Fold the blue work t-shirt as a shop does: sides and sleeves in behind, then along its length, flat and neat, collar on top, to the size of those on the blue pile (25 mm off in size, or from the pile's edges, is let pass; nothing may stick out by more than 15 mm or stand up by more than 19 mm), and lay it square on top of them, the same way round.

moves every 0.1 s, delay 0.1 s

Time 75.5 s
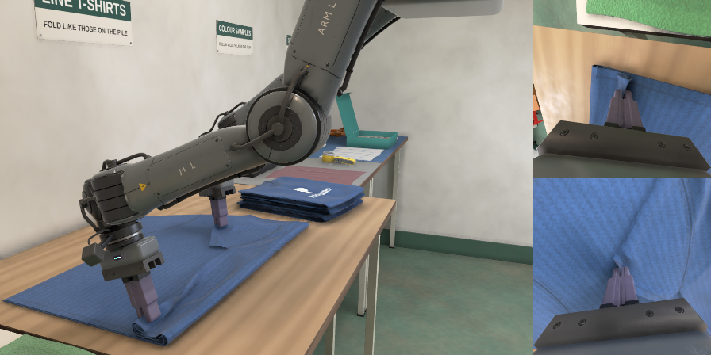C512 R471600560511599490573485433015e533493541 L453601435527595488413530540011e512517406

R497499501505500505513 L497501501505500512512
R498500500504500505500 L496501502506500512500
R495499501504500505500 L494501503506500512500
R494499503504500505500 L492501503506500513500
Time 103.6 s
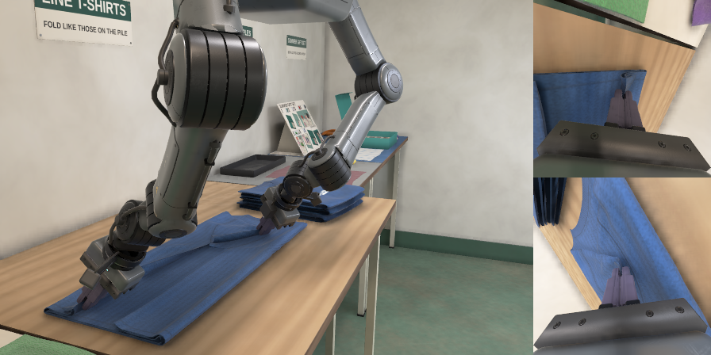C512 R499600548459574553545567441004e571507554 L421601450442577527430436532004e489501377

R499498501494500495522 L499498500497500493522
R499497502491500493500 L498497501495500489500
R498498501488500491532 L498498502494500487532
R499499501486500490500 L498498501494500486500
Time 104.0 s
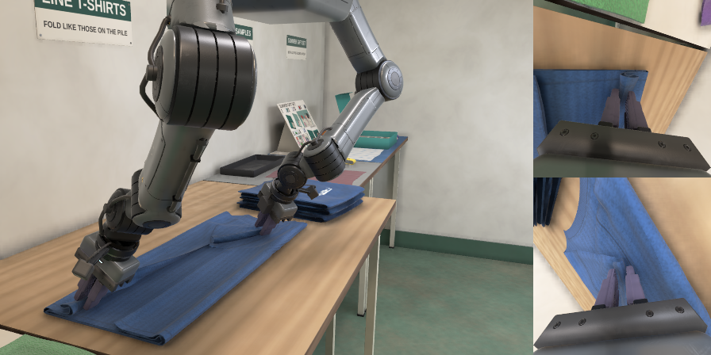C512 R499599548468585542551553433032e572504560 L420600450454586521422450536028e485501376

R498499502485500489508 L498499501493500485511
R498500501485500489500 L498500501493500485500
R498501501486500490500 L498501501493500486500
R499503501486500490500 L499502500493500486500
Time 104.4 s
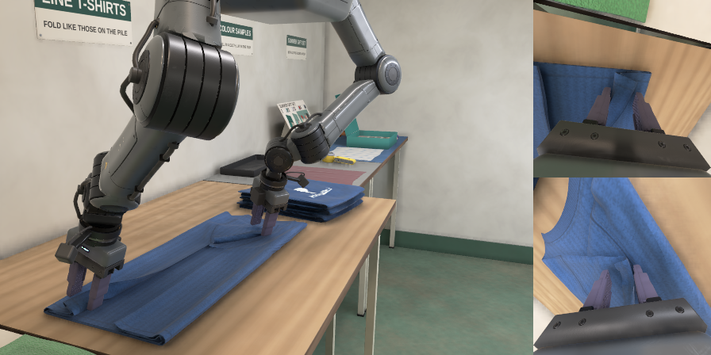C512 R498599549483596522558528424040e574500570 L419600451474596511413472540039e480505380

R500505501487500490500 L500504500494500485500
R500506501488500491500 L500505500494500486500
R501507500489500492500 L501505500494500487500
R503505498491499494500 L502504500496500491500
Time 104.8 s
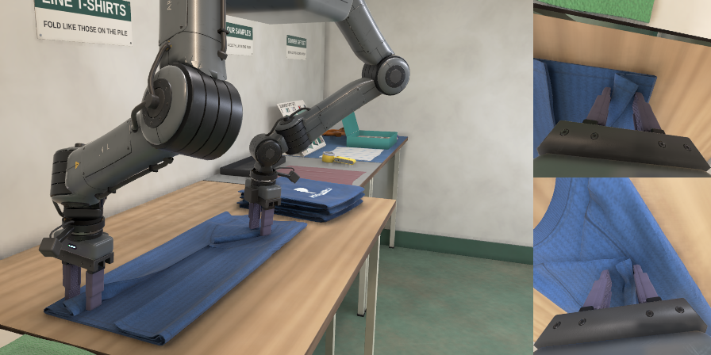C512 R498601550496600505560506420040e577501559 L419602450495600502409494541039e480513394

R504503496494499496500 L504504500498500494500
R505502493 L506503497
R505501493 L507501496
R505500492499500499500 L509500495
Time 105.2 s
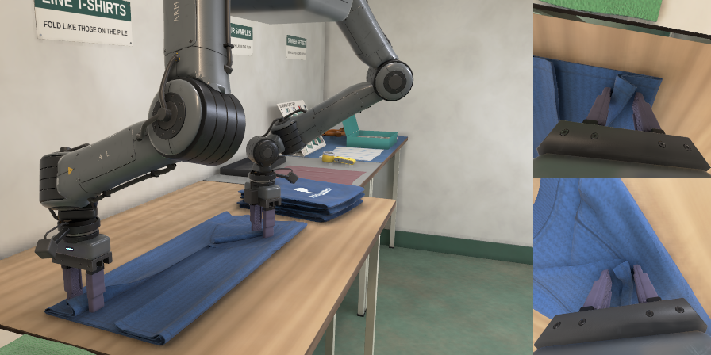C512 R499602548500600500561500421040e577503553 L421603450500600500409500541039e481514398

R506500492498500499496 L511500496
R506500491498500498500 L511500495
R507500491497500497490 L511500495e509496494
R507500491497500498500 L511500495
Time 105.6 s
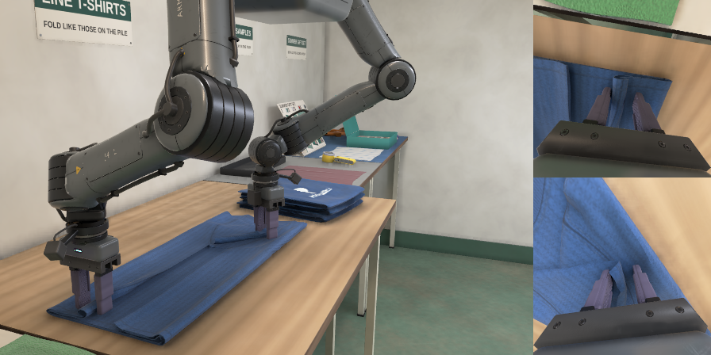C512 R502602544503600496561495421030e578502550 L426603447500600500409500541039e485512394

R507500490498500499494 L512500495500500500496
R506500491498500499500 L512501495
R506499492498500498496 L510500495499500500492
R506499493498500498500 L508500495
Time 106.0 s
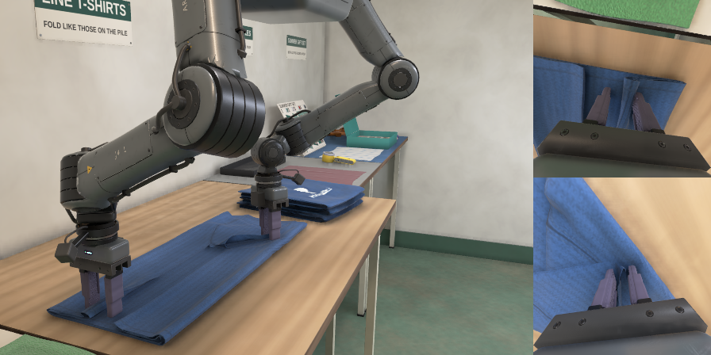C512 R505602541505600493561492421020e579502548 L431603446500600500409500541039e487511391

R505500493498500499500 L507500496
R504500495 L506500498
R502500497 L504500499
R501500499
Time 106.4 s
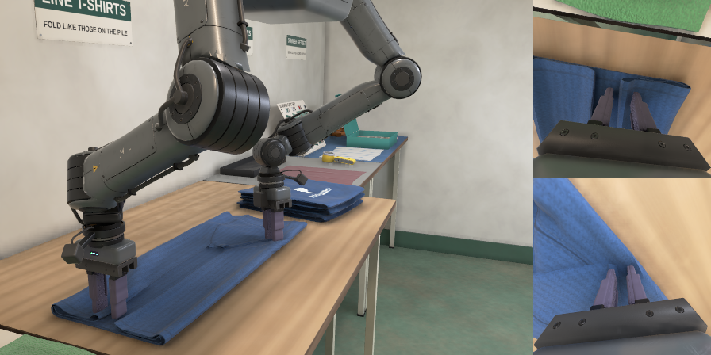C512 R507602538506599491560490421020e580501546 L434603444500600499409500541031e488509389

L500500499
hold
hold
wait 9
R497495501501497500503 L500495501
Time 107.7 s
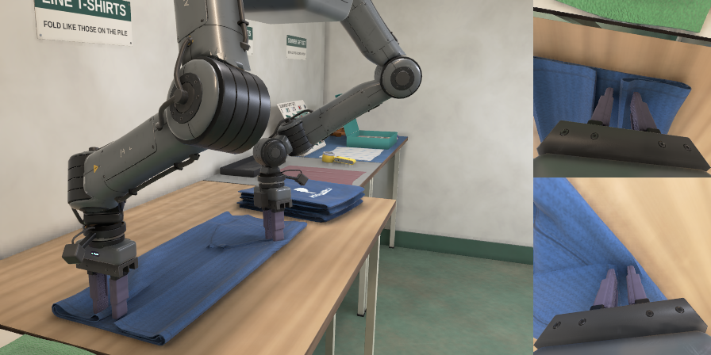C512 R507602538506599491560490421020e580501546 L434603444500600499409500541031e488509388

R494489502502495501506 L500490501
R491484505503492503500 L500486501
R489481505503490504507 L500482502501500500503
R487478506504489504500 L500479503
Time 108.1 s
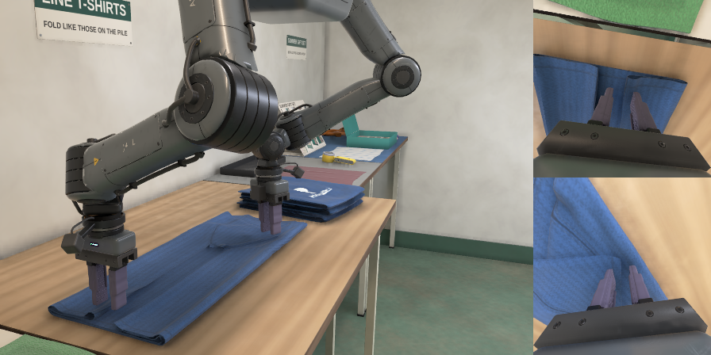C512 R503595539503600496569495428031e581500553 L433597445500600500409500541031e492509390

R486477506504488505503 L499478502
R487478507503489504500 L498479502
R489479506503490503500 L499481502499500500504
R490483503503491503500 L499485501
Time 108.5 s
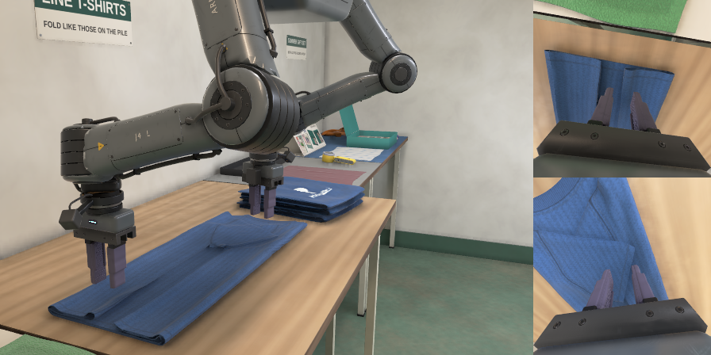C512 R498585542497600502581503441034e580498561 L433587445500600500409500542031e499511399

R493488503502494503500 L500489501
R496493502501497502500 L500494501
R500498500500499500503
R500500499500500500500
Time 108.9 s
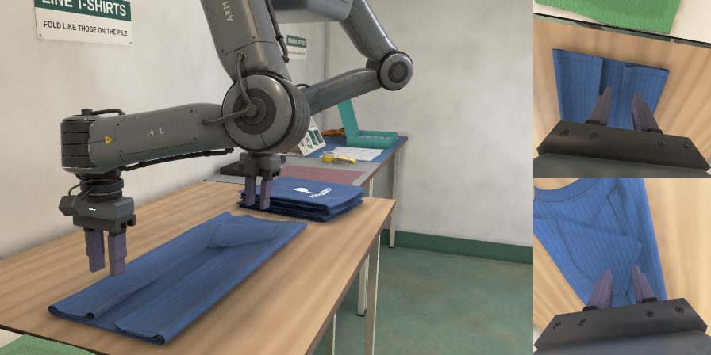C512 R496582543494600503584507446034e580497566 L433584446500600500409500541035e502512406

hold
R500500501
hold
hold
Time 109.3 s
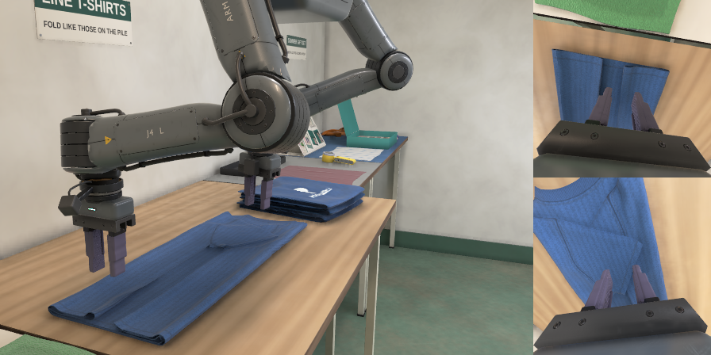C512 R496582543494600503584507446037e580497566 L433584446500600500409500541035e502512406

hold
B500499504
B500497511
B500495519
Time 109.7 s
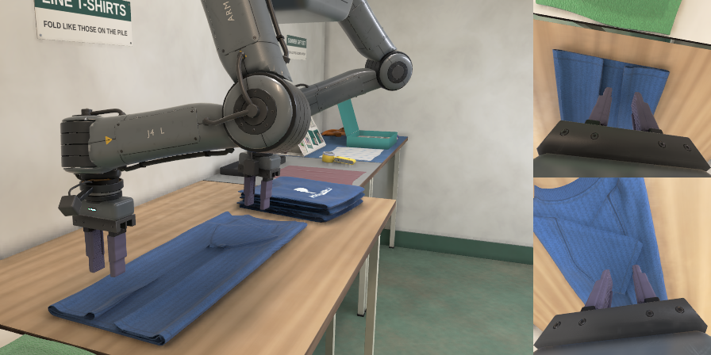C512 R495582543494600503585507447037e579497568 L434584445500600500408500540035e504512406

B499494527
B499492534
B499490541
B499488548
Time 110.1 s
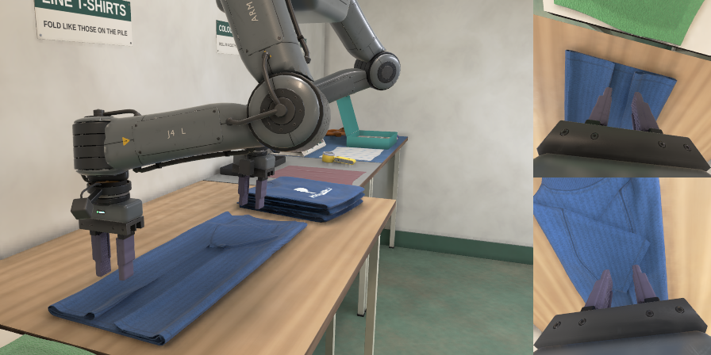C512 R491582544494600503590507456037e571497577 L439584440500600500405500531035e513512409

B499486554
B499485560
B499484565
B499483570
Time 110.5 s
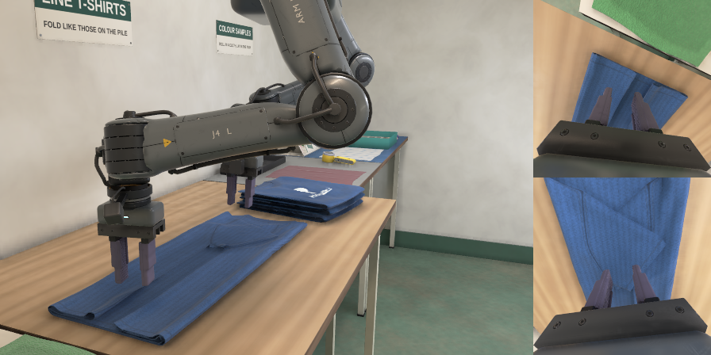C512 R482582546493600502596507473037e555497593 L451584434500600500401500513035e529512417

L500500500 B499482573
B499482576
B499481579
B499480580
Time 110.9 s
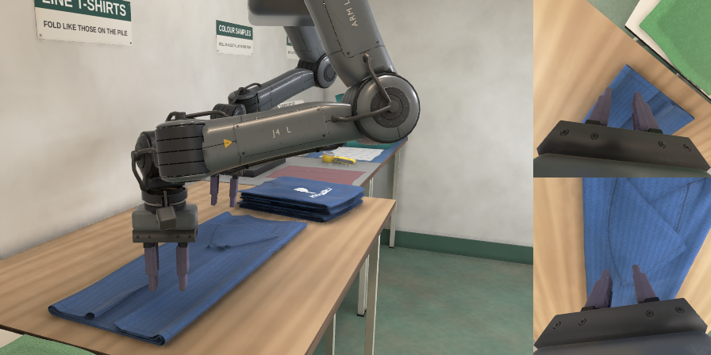C512 R473582545493600500600507493037e538497605 L465584430500600500400500492035e543512426

B499480581
B499480581
B499480581
B499481579
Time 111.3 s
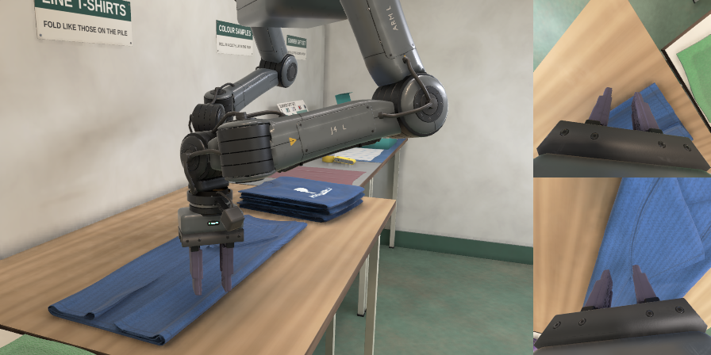C512 R460582542493600498597507522037e503497618 L485584428500600500406500465035e562512449

B499481577
B499482574
B499483570
B499484566
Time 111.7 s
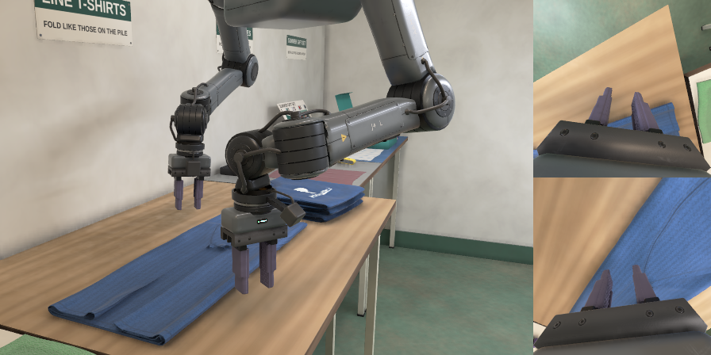C512 R452582537494600497591507541037e481497620 L499584431500600500416500446035e570512465

B499485561
B499486555
B499488549
B499490543
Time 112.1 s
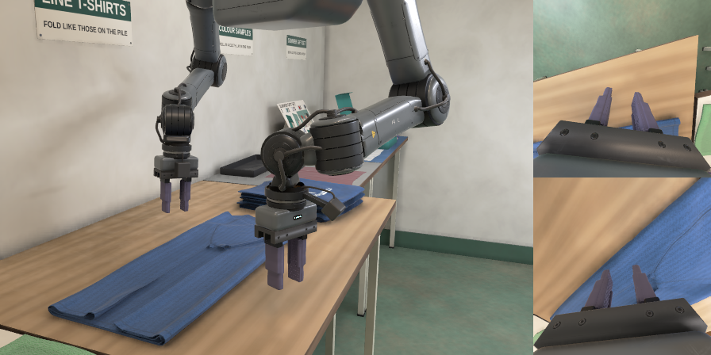C512 R445582531495600496581507558037e454497617 L512584436500600500428500431035e575512486

B499491536
B500493529
B500495521
B500497513
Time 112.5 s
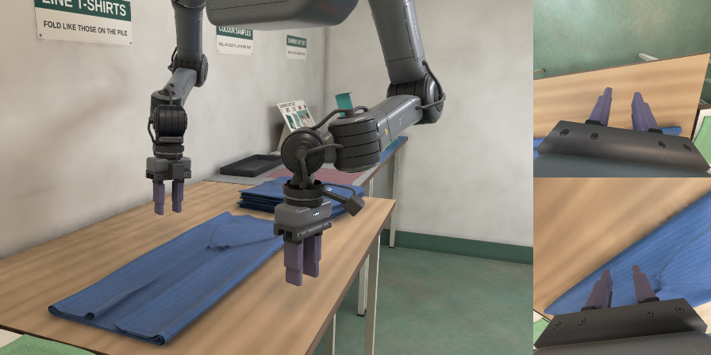C512 R442582527495600495575507566037e443497614 L518584439500600500435500424035e576512495

hold
hold
hold
hold
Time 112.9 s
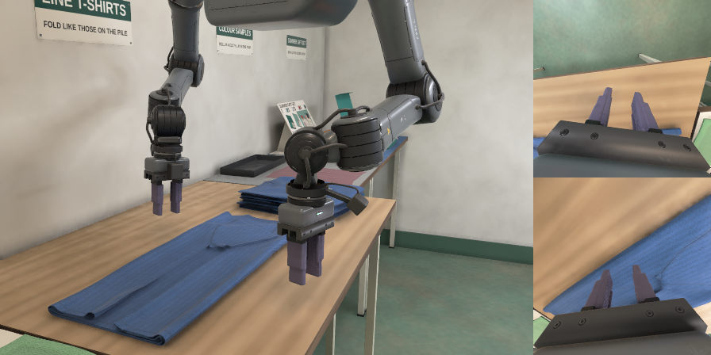C512 R442582527495600495575507566037e442497614 L519584440500600500435500424035e576512496

hold
R498501495500499500500 L496500499
R497501489 L492501499500499500500
R496502485500498500500 L488501498500498500500
R495502484501497500500 L487502498500498500500
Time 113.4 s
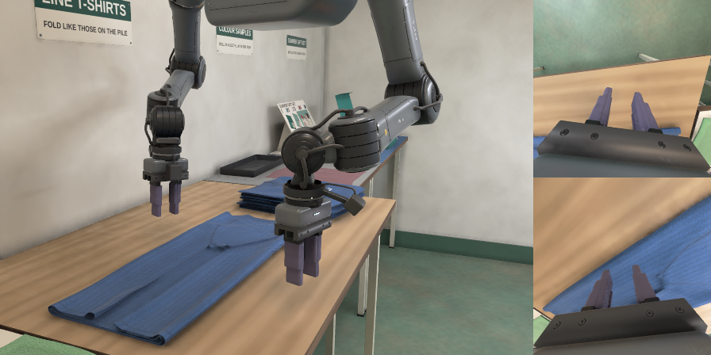C512 R441582523495600495574507567037e445500610 L516584439500600500436500423035e574513494

R493502481501497500500 L484502498500498500500
R494503477500497499500 L483502497500498500500
R493504475500496499500 L481502497500498500500
R492504474501496500500 L479503498500497500500
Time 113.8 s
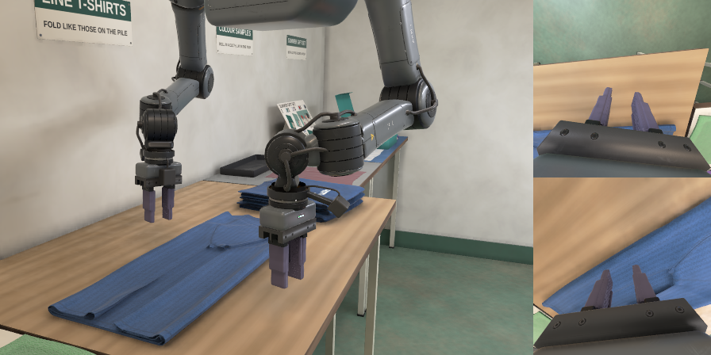C512 R439583514496600496570506571037e452508600 L509585438500600500439500421035e570516490

R490503472501496500500 L477503497500497500500
R491503470501495500500 L476503496500497500500
R491504468500495500500 L475503496500497500500
R489504467500495499500 L474503497500497500500
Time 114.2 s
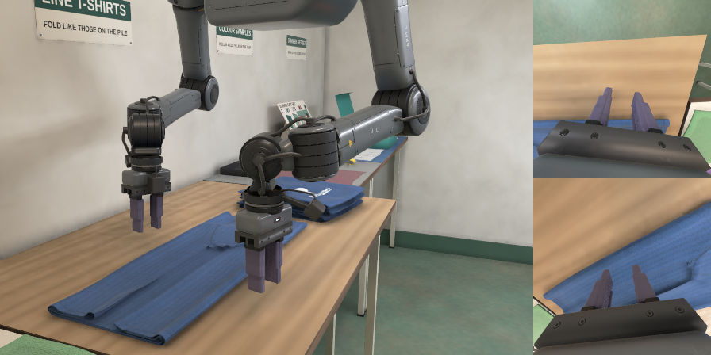C512 R435585503497600497566505575037e454513590 L500587437501600500442500419035e566517486

R489504467501495499500 L473503497500497501500
R490504466501495500500 L473503496500497501500
R490504466500495500500 L473503496500496500500
R489505467500495500500 L472504497500496500500
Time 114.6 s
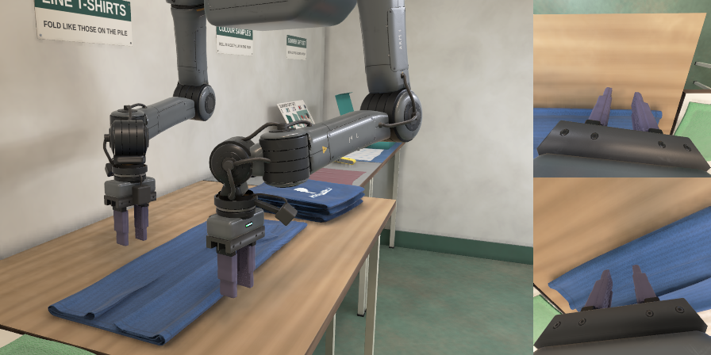C512 R430587487498600498559503581037e451519570 L487588435500600500447500415035e558520477

R490505467501495499500 L473504497500497500500
R490504467501495499500 L474503496500497500500
R490503468500496500500 L475502496500497501500
R490504470500496500500 L476503497500497501500
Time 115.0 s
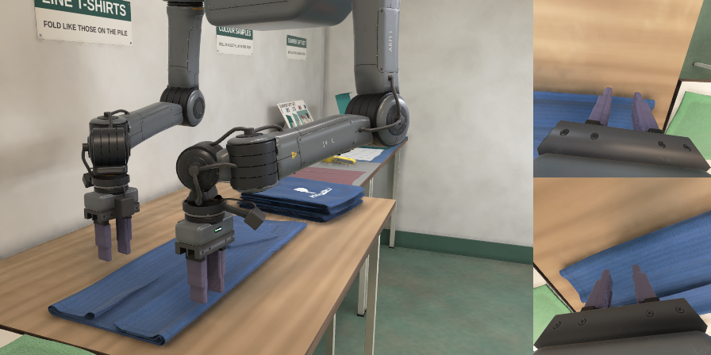C512 R426589472499600499553502585037e445520555 L475590433501600500451500413035e550520471

R491504472501496500500 L477503498500497500500
R492503472500495500500 L478502497500497500500
R493503475500496499500 L480502497500498500500
R493503478500497499500 L482503498500498500500
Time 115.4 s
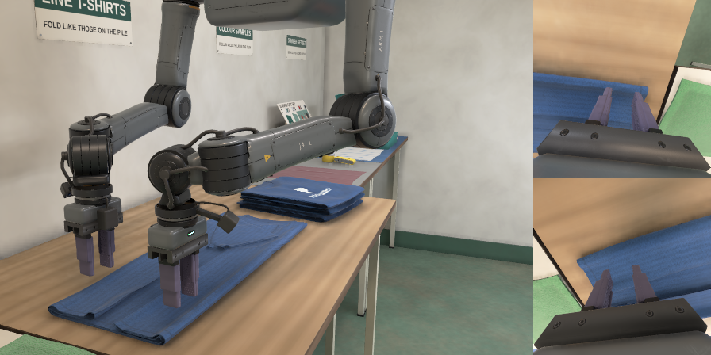C512 R422591461499600499547501588037e441519545 L466591432500600500455500411035e544520467

R494502480500497500500 L484502498500498501500
R495502482500497500500 L486501498500498501500
R496502486500498500500 L489501498
R496501489500498500500 L491501499500499500500
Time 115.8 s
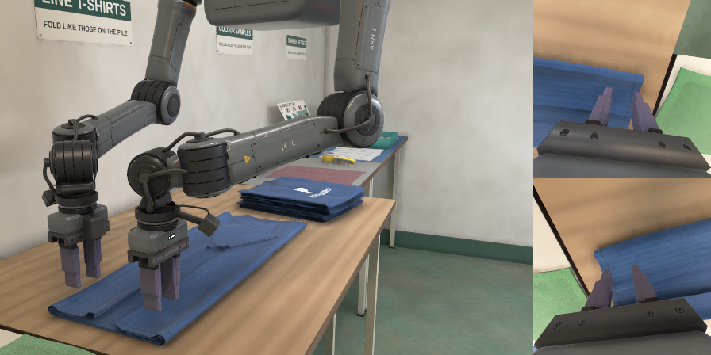C512 R419592451500600500543500590037e436516533 L458592431500600500458500409035e537519463

R498500494 L494501500
R500500498
L501500500
hold
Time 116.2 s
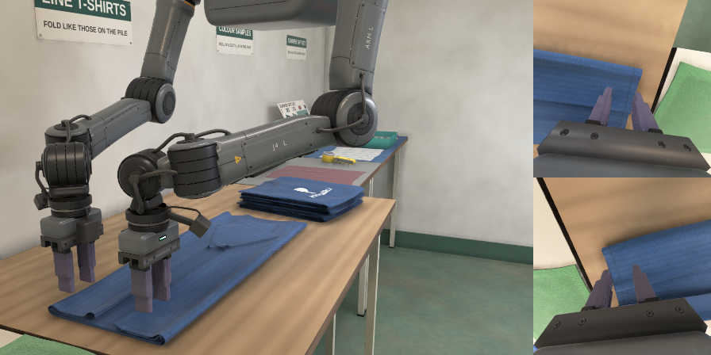C512 R419592448500600500541500591037e435515531 L456592431500600500458500409035e536519462

hold
hold
R500503500 L500503500
R500505500 L500505500
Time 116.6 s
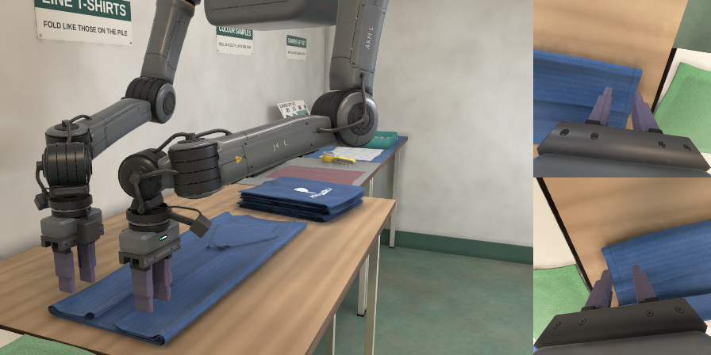C512 R419593448500600500541500591037e435515531 L456593431500600500458500409035e536519462

R500507499 L500507499
R500509499 L499509499
R501510499 L499510499
R501511499 L498511500
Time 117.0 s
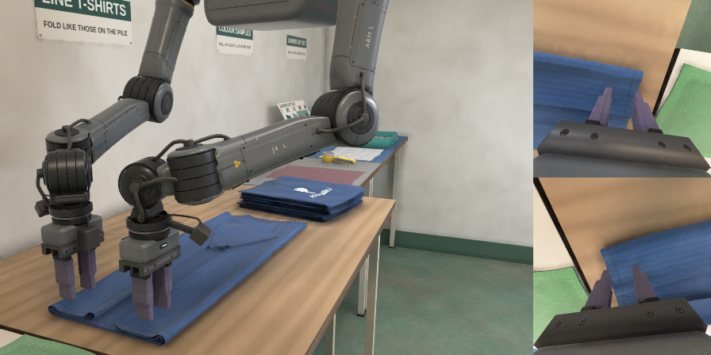C512 R419596448500600500541500591037e433514530 L456596431500600500458500409035e536518460

R501512499 L499512500
R500511499 L499511499
R500510500 L500510499
R501509500 L500509500
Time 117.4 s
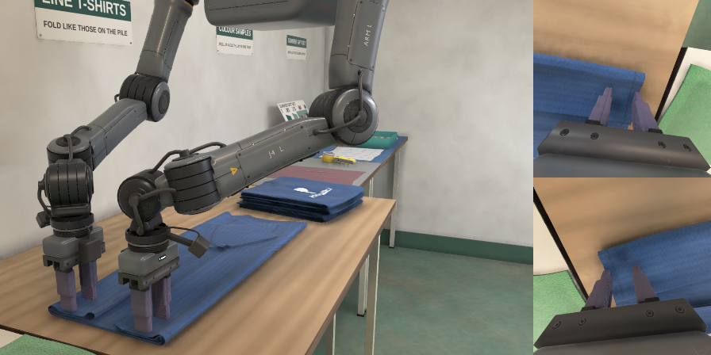C512 R419601448500600500542500591037e432513528 L455601430500600500458500409035e535518457

R501508500 L500507500
R500505499 L499506499
R500503499500500500497
R501502500500500500496
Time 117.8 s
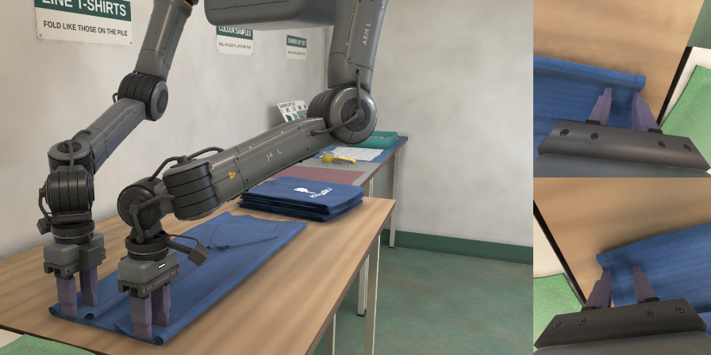C512 R419603447500600500542500591037e432513528 L455603430500600500458500409035e534517456

R501502500500500500490
R501502501500500500509
R501502501
R501502502501500499505 L501502501500500500496
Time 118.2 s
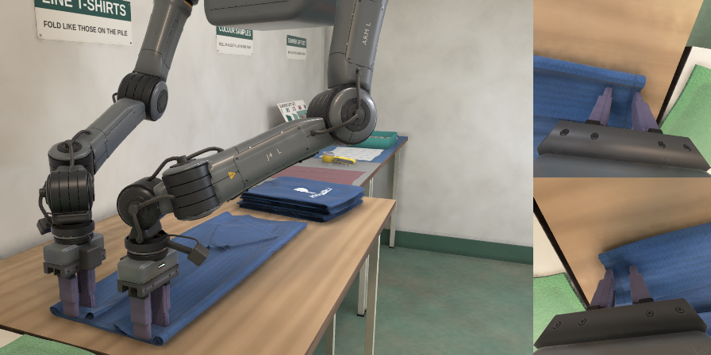C512 R419603447500600499542501591027e432513527 L455603430500600500458500409035e534517456

hold
R501502501500500500500
hold
hold
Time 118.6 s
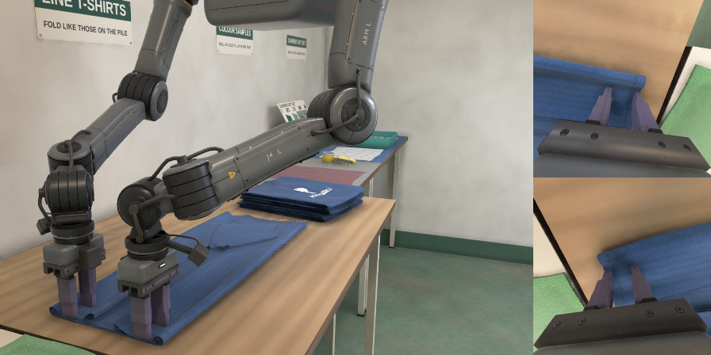C512 R419603447500600500542501591032e432513527 L455603430500600500458499409035e534517456

hold
hold
hold
R501502502501500500496 L501502501501500500496
hold
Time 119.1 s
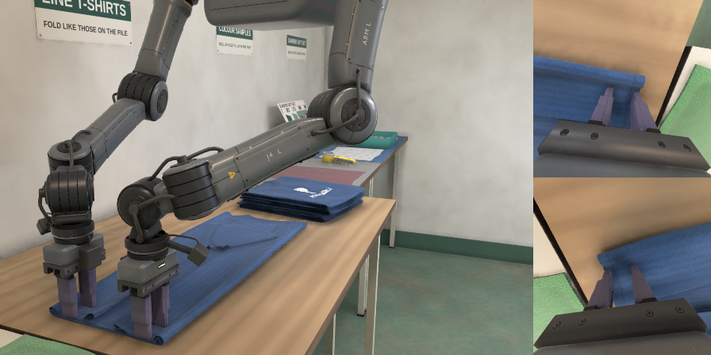C512 R419603447500600500542500591032e432513527 L455603430500600500458499409028e534517456

hold
hold
hold
hold
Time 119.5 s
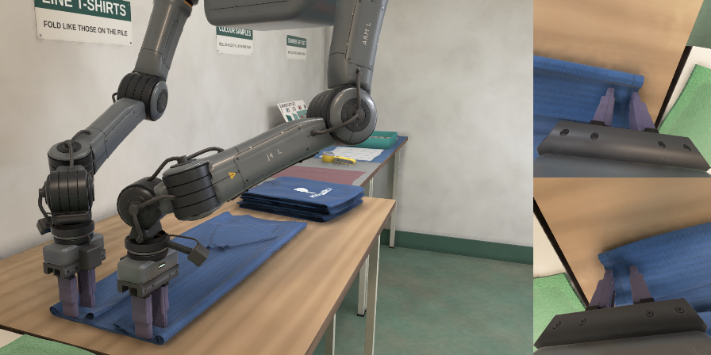C512 R419603447500600500542500591028e432513527 L455603430499600500458500409028e534517457

R501502502500500500496 L501503501500500499496
hold
R501502502500500499497
hold
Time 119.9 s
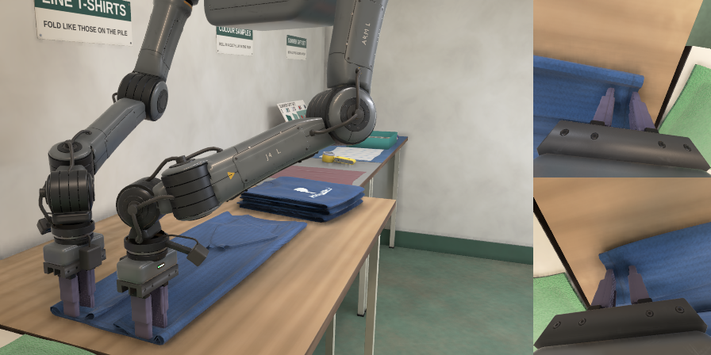C512 R419603447500600500542501591022e432513527 L455603430500600500458500409028e534517456

hold
L502502501500500500497
hold
hold
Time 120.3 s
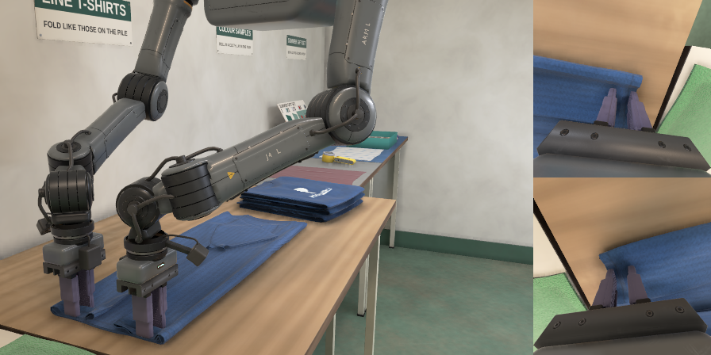C512 R419603447500600499542501591022e432513527 L455603430500600499458499409022e534517456

R501502502501500500497 L502503502501500500497
R501502502501500500496
R501502502500500500508
L502502502500500499500
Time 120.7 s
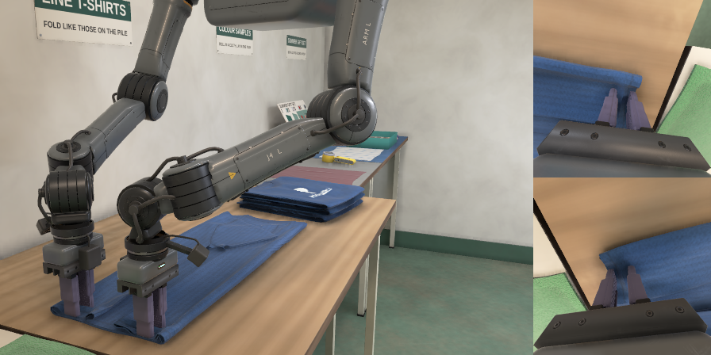C512 R419603447500600500542500591018e432513527 L455603430499600500458500409019e534517456

hold
hold
R501502502501500500496 L501503501501500500497
hold
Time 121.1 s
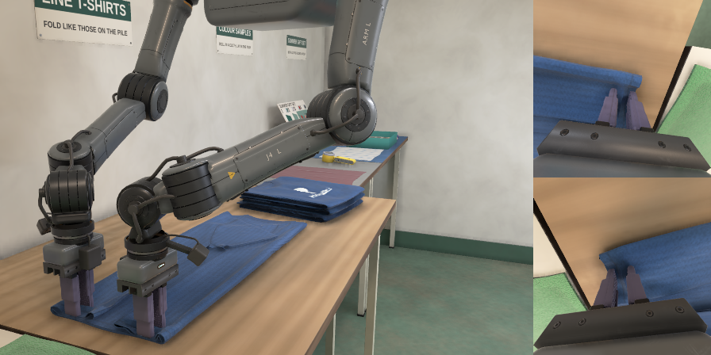C512 R419603447500600499542501591020e432513527 L455603430500600500458500409019e534517456

hold
L502502502500500499497
hold
L502503501500500500497
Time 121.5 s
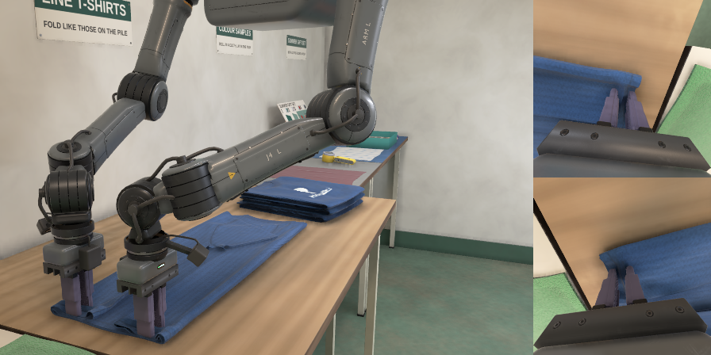C512 R419603447500600500542500591016e432513527 L455603430500600500458500409017e534517456

hold
hold
R501502502500499500496 L502502501500500499497
hold
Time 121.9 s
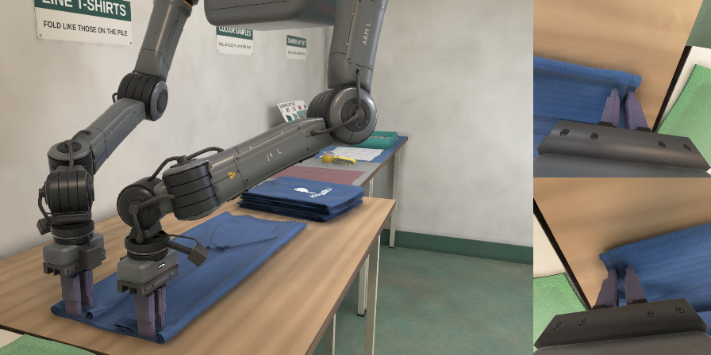C512 R419603447500600500542500591013e432513527 L455603430500600500458499409012e534517456

hold
R501502502501500500496 L501503501501500500496
hold
R500502501500500500497
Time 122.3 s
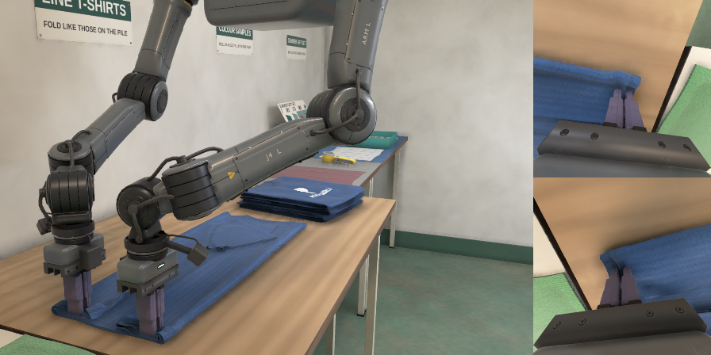C512 R419603447500600500541500591007e432513527 L455603430500600500458500409006e534517456

hold
R501502501500500499505
R501502501500500499495 L502502501500500500495
hold
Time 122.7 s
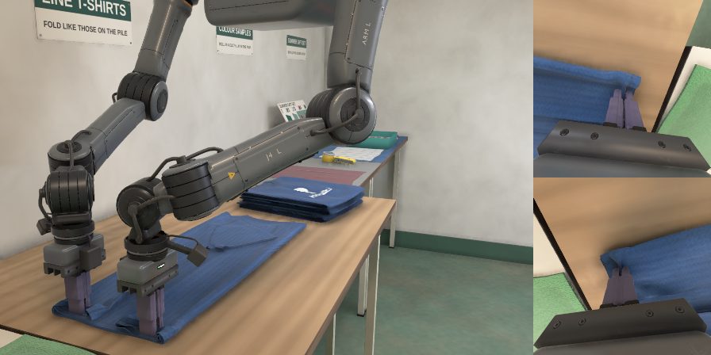C512 R419604447500600500541500591003e432513527 L455603430500600500458500409002e534517456

hold
L501502501
hold
hold
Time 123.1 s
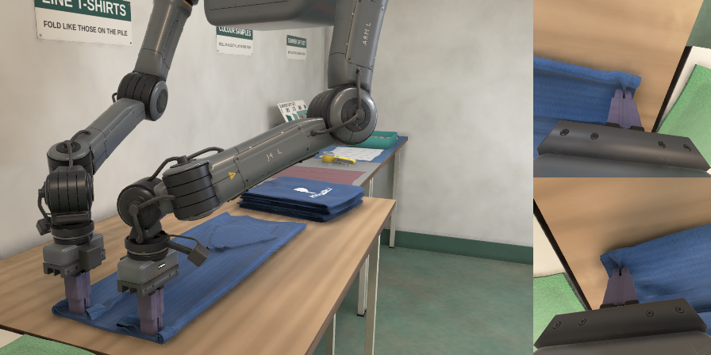C512 R419604447500600500541500591002e432513527 L455603430499600500458500409002e534517456

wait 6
R500501501500500500510 L501502501500500499510
R500500501500500500514 L501501501500500499514
hold
R501501501
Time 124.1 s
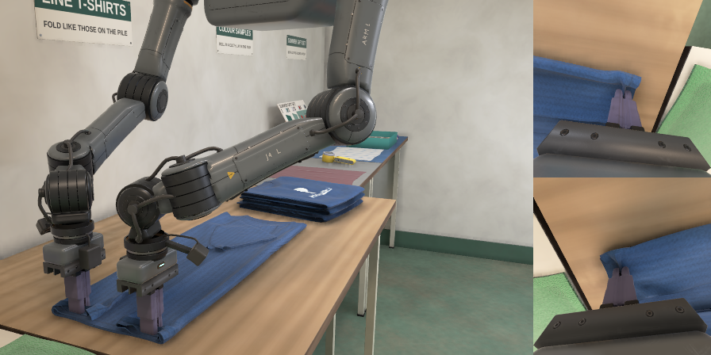C512 R419603447500600500541500591002e432513527 L455603430500600500458500409002e534517456

L501501501
hold
hold
R500501501500500500508 L501501501500500500508
